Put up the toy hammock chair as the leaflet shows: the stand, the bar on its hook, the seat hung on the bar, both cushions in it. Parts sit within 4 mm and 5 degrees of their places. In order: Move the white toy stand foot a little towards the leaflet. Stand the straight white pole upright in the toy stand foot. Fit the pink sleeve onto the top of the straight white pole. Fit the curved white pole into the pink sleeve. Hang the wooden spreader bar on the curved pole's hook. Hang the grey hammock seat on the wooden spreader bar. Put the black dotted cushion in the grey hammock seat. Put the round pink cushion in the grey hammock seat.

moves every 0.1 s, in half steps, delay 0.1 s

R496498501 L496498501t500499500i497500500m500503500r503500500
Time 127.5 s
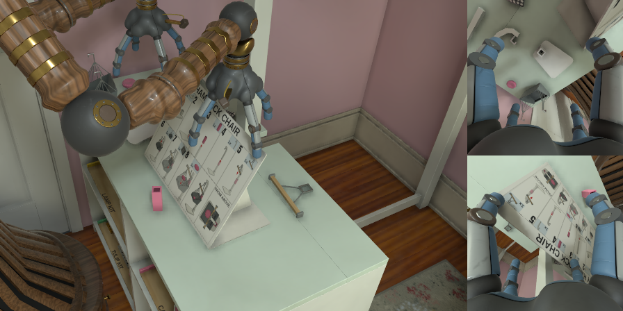C540 R506692502500600500446500584195t500390679i609500679m500609679r391500679e447627416 L444701592500600500554500416195t500610679i610500679m500390679r390500679e371636517

Lt500496501i492500502m500507502r508500502
Lt500478507i486500504m500514504r514500504
Lt500478507i486500504m500514504r514500504
Lt500478505i486500503m500514503r514500503
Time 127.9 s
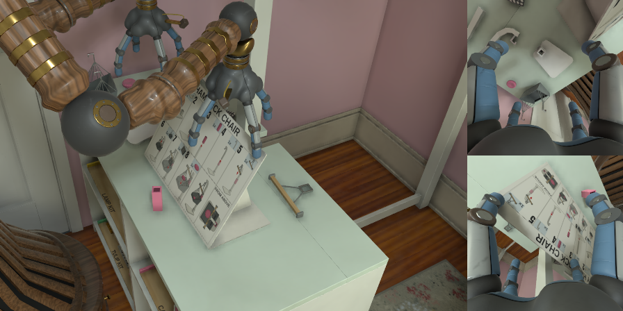C540 R506692502500600500446500584195t500390679i609500679m500609679r391500679e447627416 L443701592500600500554500416170t500592685i597500682m500402682r403500682e371636517

Lt500478504i486500503m500514503r514500503
Lt500478502i486500502m500514502r514500502
Lt500478501i486500502m500514502r514500502
Lt500478499i486500501m500514501r514500501
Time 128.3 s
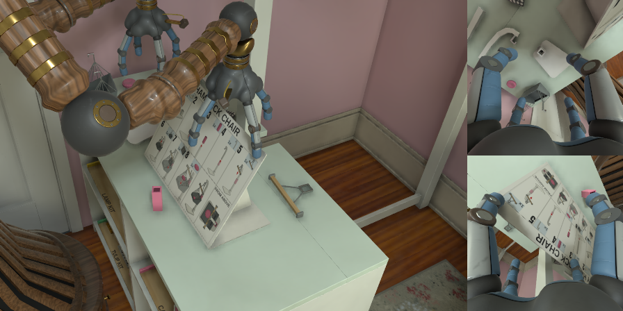C540 R506692502500600500446500584195t500390679i609500679m500609679r391500679e447627416 L444701592500600500554500416126t500565688i581500685m500419685r419500685e371636517

Lt500480498i486500501m500514501r514500501
Lt500485497i486500500m500514500r514500500
Lt500489496i486500499m500514499r514500499
Lt500491496i486500499m500514499r514500499
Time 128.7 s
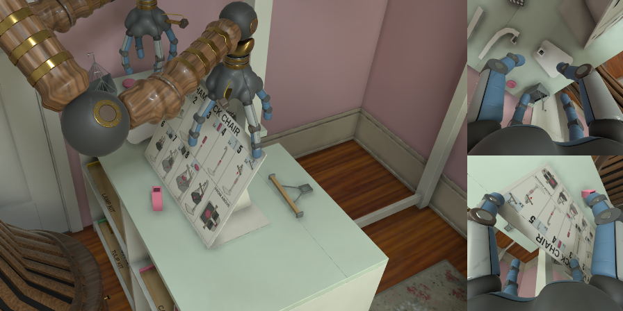C540 R506692502500600500446500584195t500390679i609500679m500609679r391500679e447627416 L444701592500600500554500416087t500543685i564500685m500436685r436500685e371636517

Lt500491495i486500498m500514498r514500498
Lt500492496i486500498m500514498r514500498
Lt500495497i486500497m500514497r514500497
L496498501i486500497m500514497r514500497
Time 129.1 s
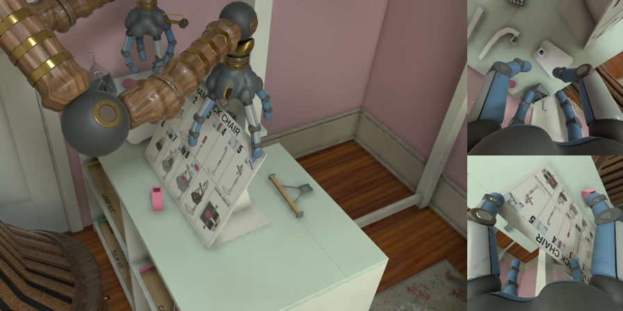C540 R506692502500600500446500584195t500390679i609500679m500609679r391500679e447627416 L444701592500600500554500416060t500533680i547500683m500453683r453500683e371636517

Li487500496m500513496r513500496
Li490500497m500511497r510500497
L496498501
Lm500503499
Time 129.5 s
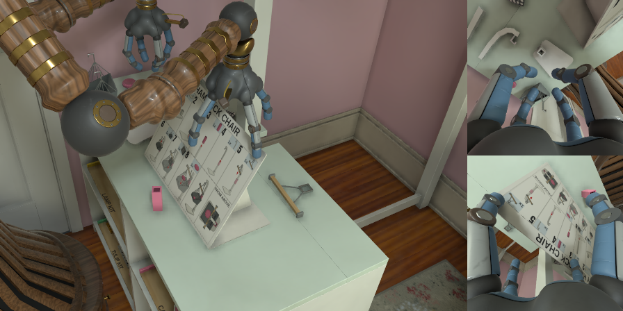C540 R506692502500600500446500584195t500390679i609500679m500609679r391500679e447627416 L443701592500600500554500416046t500532679i534500679m500467679r466500679e371636517

R498494500t500503500i497500500m500497500r503500500 L496502501
R498482500t500509500i491500500m500491500r509500500 L498510502498500500500
R496466501t500512500i488500500m500488500r512500500 L501520504496498501500
R496448501t500510500i489500500m500489500r511500500 L506538509492498500500
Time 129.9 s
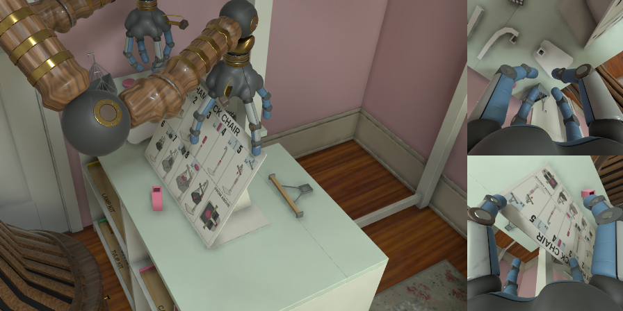C540 R506688502500600500446500584182t500399679i600500679m500601679r400500679e448626416 L444704592499600499555499416045t500532679i533500679m500468679r467500679e372636518

R496438501t500507500i489500500m500489500r511500500 L509556513488498500500
R498446502t500505500i489500500m500489500r511500500 L509570515486496503500
R498464502t500505500i489500500m500489500r511500500e523472493 L511578514486496501500
R496482501t500506500i489500500m500489500r511500500e519474492 L513580516484496501500
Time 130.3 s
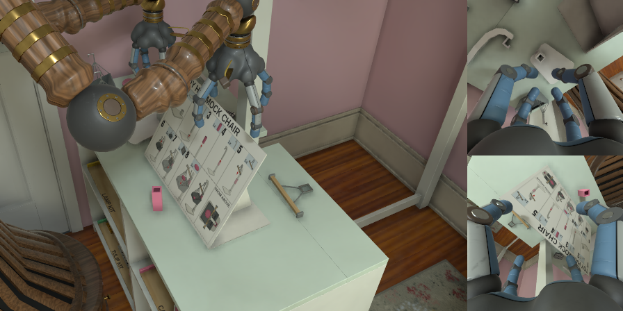C540 R506678502500600500446500584162t500407679i589500679m500589679r411500679e450624415 L446716594497599490556493418045t500532679i533500679m500468679r467500679e376636524

R496492499t500508500i489500500m500489500r511500500 L511576516486496501500
Rt500508500i489500500m500489500r511500500 L511568514488498500500
Rt500509500i489500500m500489500r511500500 L506558511488498500500
Rt500509500i489500500m500489500r511500500 L504540509492498500500
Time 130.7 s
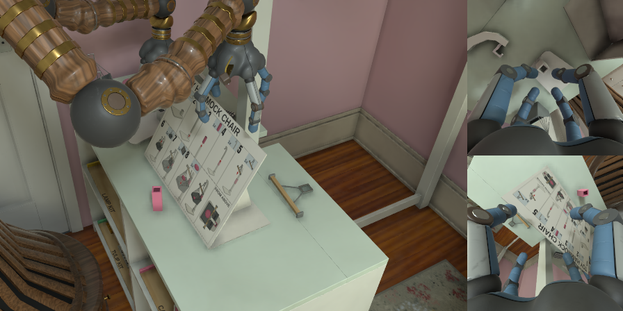C540 R506677502500600500446500584139t500416679i575500679m500575679r425500679e452620414 L449733597495598479558486420045t500532679i533500679m500468679r467500679e382635537

Rt500509500i488500500m500488500r512500500 L501524506496498499500
Rt500509500i488500500m500488500r512500500 L500510502
Rt500509500i488500500m500488500r512500500
Rt500511500i487500500m500487500r513500500
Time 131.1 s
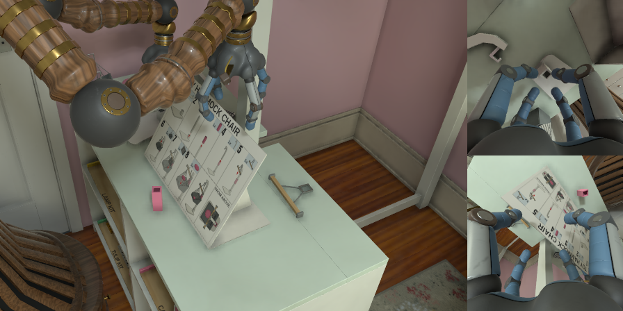C540 R506677502500600500446500584114t500428679i562500679m500562679r439500679e452620414 L450738598496597476559483421045t500532679i533500679m500468679r467500679e385635543

Rt500512500i487500500m500487500r513500500
Rt500512500i487500500m500487500r513500500
Rt500513500i487500500m500487500r513500500
R496496501t500513499i494500499m500494499r506500499
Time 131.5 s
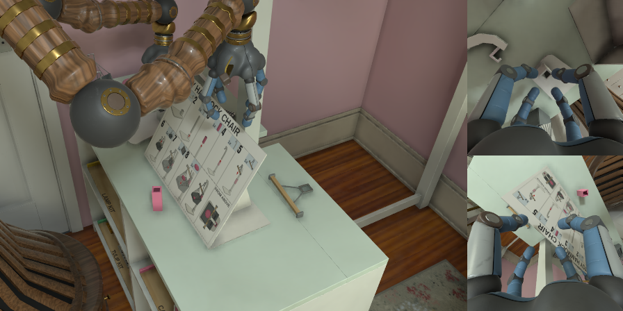C540 R506677502500600500446500584080t500445679i544500679m500544679r456500679e452620414 L450738598496597476559483421045t500532679i533500679m500468679r467500679e385635543

R494496501t500513499i494500499m500494499r506500499
Rt500512500
Rt500504498i490500497m500490497r510500497
Rt500501500i499500500m500499500r501500500
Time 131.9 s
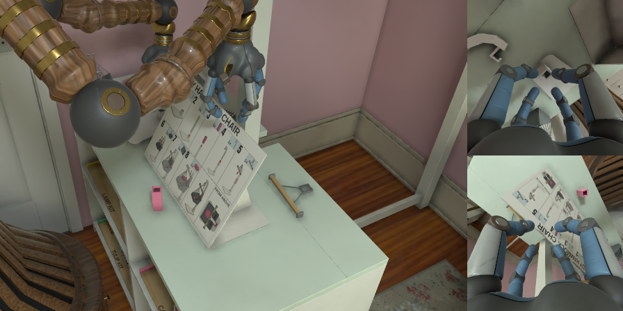C540 R506677502500600500446500584060t500459679i539500678m500539678r461500678e452620414 L450738598496597476559483421045t500532679i533500679m500468679r467500679e385635543

Rt500501500i499500500m500499500r501500500
Rt500510498i492500497m500492497r508500497 L496504499
Rt500503501i502500501m500502501r498500501 L497514496
Rt500503499i495500499m500495499r505500499 L497526495
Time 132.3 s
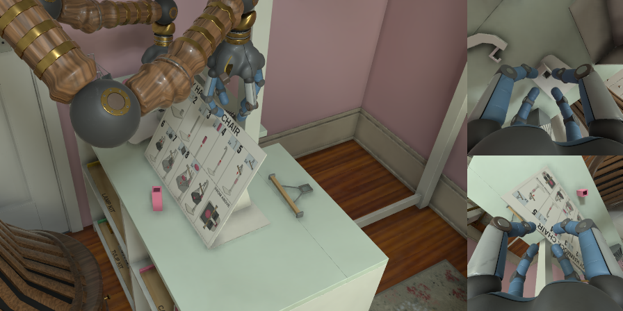C540 R506677502500600500446500584048t500465677i532500676m500532676r468500676e452620414 L450739597496597476559483421045t500532679i533500679m500468679r467500679e384635543

Rt500497501i506500502m500506502r494500502 L498534492
Rt500498501 L498536490500498498500
L496532491
L495526493
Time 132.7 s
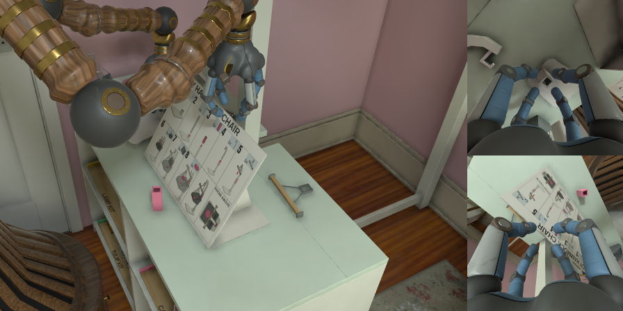C540 R506677502500600500446500584056t500462679i537500678m500537678r463500678e452620414 L450747595496597476560483422045t500532679i533500679m500468679r467500679e384637546

L497518495
L498510498
hold
hold
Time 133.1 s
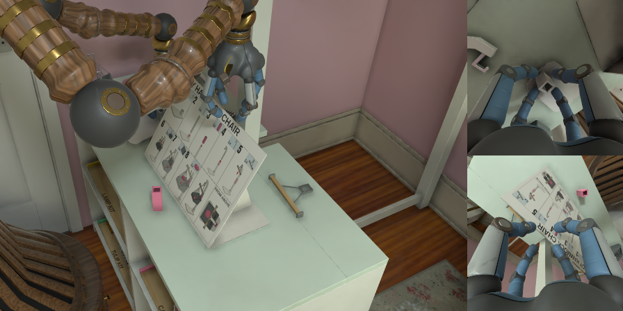C540 R506677502500600500446500584057t500461679i538500678m500538678r462500678e452620414 L450750595497597476560483422045t500532679i533500679m500468679r467500679e383637547

Lt500499500i499500500r501500500
L496498499t500494500i493500500m500506500r507500500
Lt500488500i488500500m500512500r512500500
Lt500488500i487500500m500512500r513500500
Lt500497499i494500499m500506499r506500499
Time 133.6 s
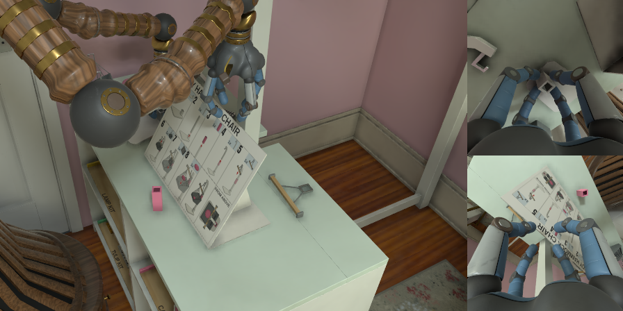C540 R506677502500600500446500584057t500461679i538500678m500538678r462500678e452620414 L450750595497597476560483422026t500522679i523500680m500477679r477500680e383637547

Lt500494496i490500494m500509495r510500494
Lt500487492i481500488m500518489r518500488
Lt500480489i473500483m500526484r527500483
Li473500483m500525484
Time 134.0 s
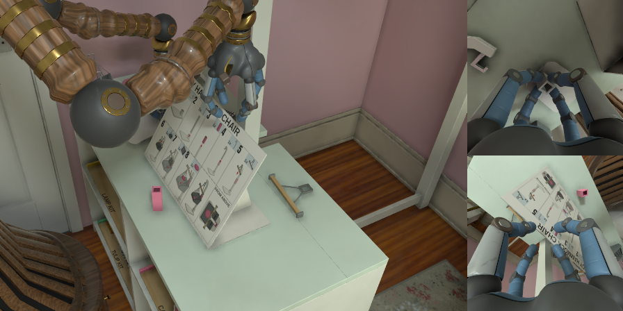C540 R506677502500600500446500584057t500461679i538500678m500538678r462500678e452620414 L450750595497597476560483422020t500520678i520500678m500480677r480500678e383637547

L496490501
L496480501
L498466500t500480488i471501481m500528482r528501481
L498452502r529501481e513486483
L500442500r530501480
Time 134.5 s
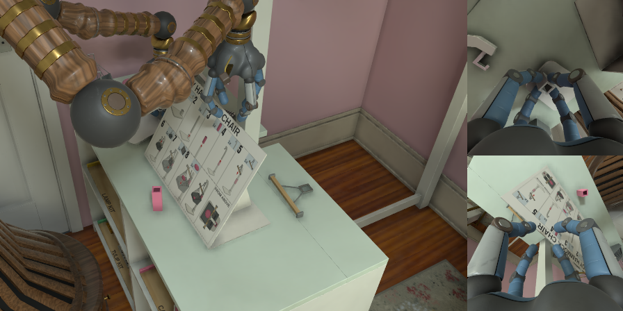C540 R506677502500600500446500584057t500461679i538500678m500538678r462500678e452620414 L450748595497597476560483422020t500520678i520500677m500480677r480500678e382637545

L500434500i472501483r531501479
L500440498
L498456498i473501484r534501476
L496474501
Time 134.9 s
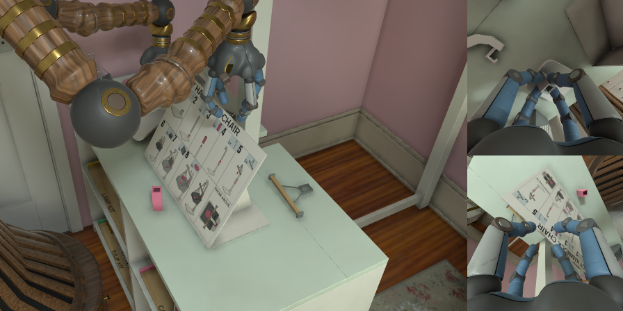C540 R506677502499600500446500584057t500461679i538500678m500538678r462500678e452620414 L450735595498597477559483421020t500519678i519500677m498480677r477500680e383636537

L496486501497502505500
hold
Li474501484m502528482r535501475
L498490500
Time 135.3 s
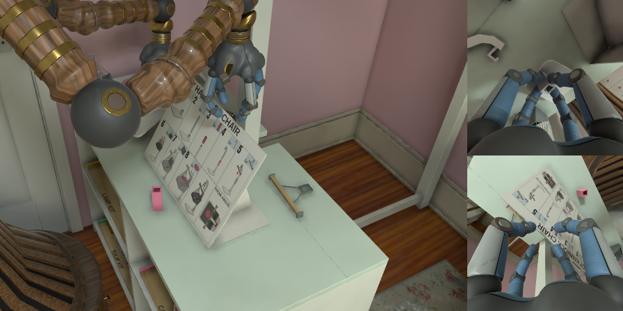C540 R506677502500600500446500584057t500461679i538500678m500538678r462500678e452620414 L450734595498597477559483421020t500519678i519500677m499480677r477500680e383635537

hold
hold
hold
L498492498
Lt499481488i475501485r535502474
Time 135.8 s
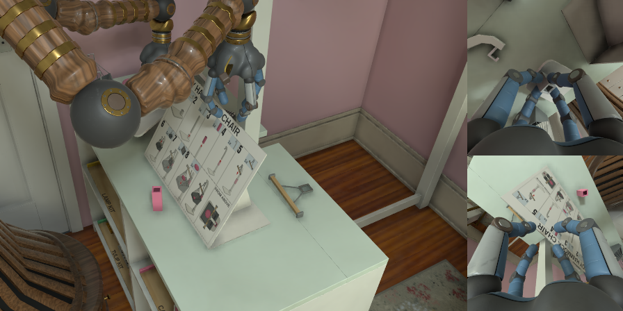C540 R506677502500600500446500584057t500461679i538500678m500538678r462500678e452620414 L450734595498597477559483421020t500519678i519500677m499480677r477500680e383635538

hold
hold
L495490495497504505500
L496488489495510505500
L498486478495520505500
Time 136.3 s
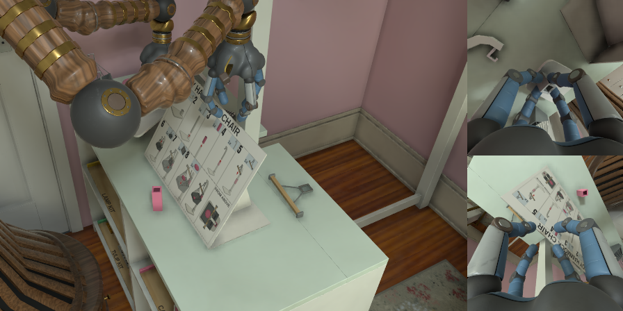C540 R506677502500600500446500584057t500461679i538500678m500538678r462500678e452620414 L450734594496597477556483419020t500520678i519500677m499480677r477500680e383635537

L500486469495528505500
L503488463495532505500t499481488i476501486r536502473
L504490460497534505500
L506496460497536505500t499481488
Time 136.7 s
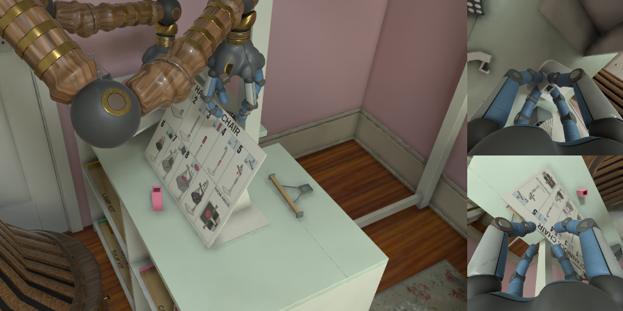C540 R506677502500600500446500584057t500461679i538500678m500538678r462500678e452620414 L451733587490597477539483409020t500520678i519500677m499480677r477500680e382636536

L508502460496534503500t499481488
L508510468495526503500t499481488m502527482
L504516479495516505500t499481488
L500522490497508505500t498481488i476501487
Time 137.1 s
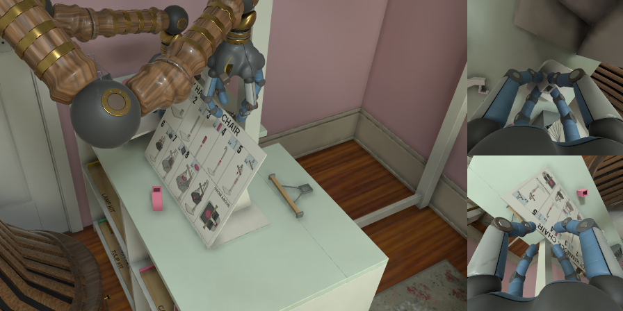C540 R506677502500600500446500584057t500461679i538500678m500538678r462500678e452620414 L453737579485597479516482403020t500520678i519500677m499480677r477500680e381636537

L497524496t498481488
L496526501t498481488r537502472
L496526501t498481488
L496526501t498481488m501527483e515492524
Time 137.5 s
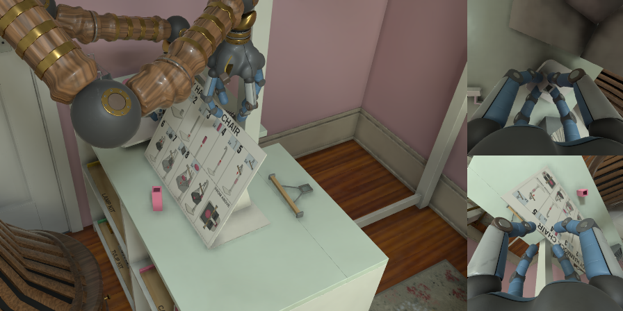C540 R506677502500600500446500584057t500461679i538500678m500538678r462500678e452620414 L453744578484596479515481403020t500520678i519500677m499480677r478500679e382637541

L494524501t498480488e513492522
L494520501t498480488i476501486m501526484r535501474e510494520
L494512501t498480487e507494517
L494504501t498479487i475501485e504494511
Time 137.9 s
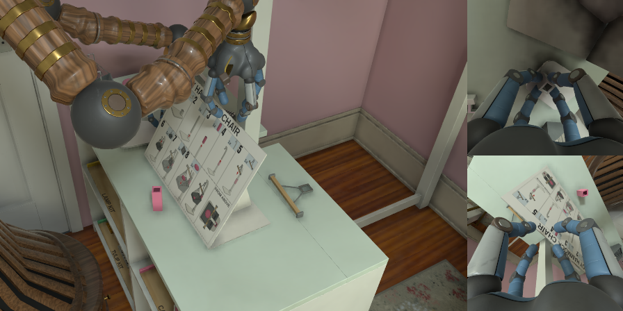C540 R506677502500600500446500584057t500461679i538500678m500538678r462500678e452621414 L453750578483596479516482403020t500520678i521500678m501481677r480501677e384637544

Lt498479487e503496505
Lt498479487i474502484
Lt498479487
L496498501502502498500t499484491i480501489m500519489r526501483
Lt500494497i493500497m500507497r509500495
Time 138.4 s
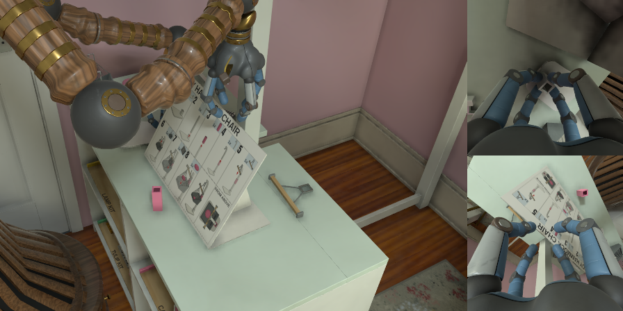C540 R506677502500600500446500584057t500461679i538500678m500538678r462500678e452621414 L453750578483596479516482403020t500520678i521500678m501481677r480501677e383637543

Lt500501500i501500500m500499500r499500500
L496498501t500501500i501500500m500499500r499500500
Lt500501500i502500500m500498500r499500500
Lt500502499i502500499r499500499
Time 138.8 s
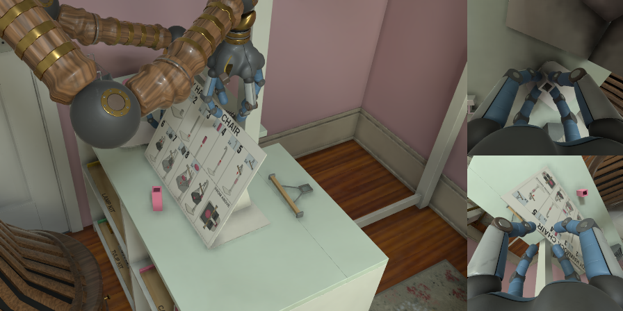C540 R506677502500600500446500584057t500461679i538500678m500538678r462500678e452621414 L453750578484597480515482403025t500523679i523500679m501479677r478501678e383637543

Lt500506499i506500499m500494500r495500499
Lt500508500i508500500m500491501r491499501
hold
hold
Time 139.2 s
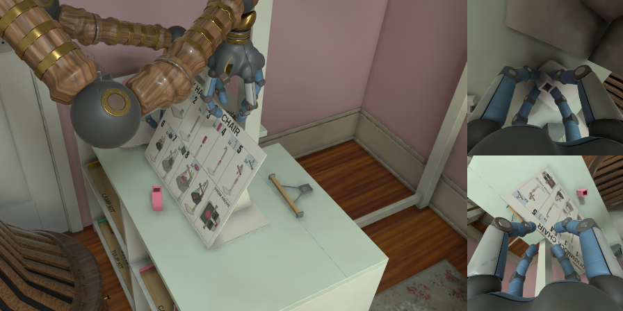C540 R506677502500600500446500584057t500461679i538500678m500538678r462500678e452621414 L453750578484597480515482403038t500529678i529500678m501472678r472500678e383637543

L498494500
L501474506
L504452511502500498500
L504444511
